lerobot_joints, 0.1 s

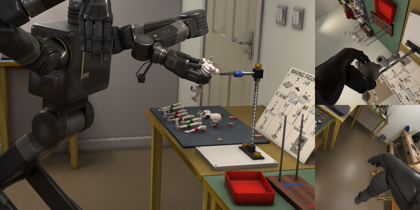R joints 157 67 -114 101 -102 115 -102, 407 -459 428, 0 0 -100, 50 -86 0, 96, tips 15 -12 123, 21 106 124, 4 106 125, -13 107 122, -28 104 102. L joints 111 20 -100 130 33 -110 23, 467 89 287, 66 71 -26, -69 70 17, 51, tips 15 -14 124, 24 -79 125, 5 -82 125, -10 -43 56, -22 -41 51. Torso joints 229. Base. Camera 1025 -1500 617, -40 88 -25, 91 42 3
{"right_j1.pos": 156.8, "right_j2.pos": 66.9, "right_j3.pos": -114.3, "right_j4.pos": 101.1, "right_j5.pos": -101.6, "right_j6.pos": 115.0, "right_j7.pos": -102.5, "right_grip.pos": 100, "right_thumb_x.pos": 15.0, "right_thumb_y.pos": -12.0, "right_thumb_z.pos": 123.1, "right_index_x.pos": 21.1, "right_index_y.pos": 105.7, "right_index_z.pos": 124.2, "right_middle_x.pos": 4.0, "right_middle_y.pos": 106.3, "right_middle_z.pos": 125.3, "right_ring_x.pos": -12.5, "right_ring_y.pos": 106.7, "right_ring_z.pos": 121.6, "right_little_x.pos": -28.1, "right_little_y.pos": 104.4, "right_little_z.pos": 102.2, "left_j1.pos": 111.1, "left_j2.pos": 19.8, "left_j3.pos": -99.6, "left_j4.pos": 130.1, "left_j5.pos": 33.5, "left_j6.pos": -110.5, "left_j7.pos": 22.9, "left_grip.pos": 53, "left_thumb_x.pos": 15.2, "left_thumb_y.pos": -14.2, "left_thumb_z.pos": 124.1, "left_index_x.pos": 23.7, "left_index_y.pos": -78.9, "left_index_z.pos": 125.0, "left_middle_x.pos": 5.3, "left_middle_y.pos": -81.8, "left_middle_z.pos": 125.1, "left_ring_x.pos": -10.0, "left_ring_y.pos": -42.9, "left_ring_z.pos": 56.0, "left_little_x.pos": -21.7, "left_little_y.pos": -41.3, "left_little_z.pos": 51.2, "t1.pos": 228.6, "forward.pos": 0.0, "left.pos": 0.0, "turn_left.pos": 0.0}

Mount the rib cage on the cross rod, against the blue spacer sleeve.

{"right_j1.pos": 156.5, "right_j2.pos": 66.8, "right_j3.pos": -114.4, "right_j4.pos": 101.2, "right_j5.pos": -101.5, "right_j6.pos": 114.8, "right_j7.pos": -102.2, "right_grip.pos": 100, "right_thumb_x.pos": 14.9, "right_thumb_y.pos": -12.0, "right_thumb_z.pos": 123.1, "right_index_x.pos": 21.1, "right_index_y.pos": 105.6, "right_index_z.pos": 124.3, "right_middle_x.pos": 3.9, "right_middle_y.pos": 106.3, "right_middle_z.pos": 125.3, "right_ring_x.pos": -12.6, "right_ring_y.pos": 106.7, "right_ring_z.pos": 121.6, "right_little_x.pos": -28.2, "right_little_y.pos": 104.3, "right_little_z.pos": 102.2, "left_j1.pos": 117.0, "left_j2.pos": 18.1, "left_j3.pos": -106.2, "left_j4.pos": 130.8, "left_j5.pos": 25.2, "left_j6.pos": -108.6, "left_j7.pos": 24.7, "left_grip.pos": 38, "left_thumb_x.pos": 16.2, "left_thumb_y.pos": -49.2, "left_thumb_z.pos": 115.1, "left_index_x.pos": 21.9, "left_index_y.pos": -61.4, "left_index_z.pos": 121.5, "left_middle_x.pos": 6.0, "left_middle_y.pos": -61.0, "left_middle_z.pos": 119.4, "left_ring_x.pos": -10.2, "left_ring_y.pos": -43.2, "left_ring_z.pos": 55.8, "left_little_x.pos": -21.0, "left_little_y.pos": -40.5, "left_little_z.pos": 51.8, "t1.pos": 230.6, "forward.pos": -0.1, "left.pos": -0.1, "turn_left.pos": 0.0}
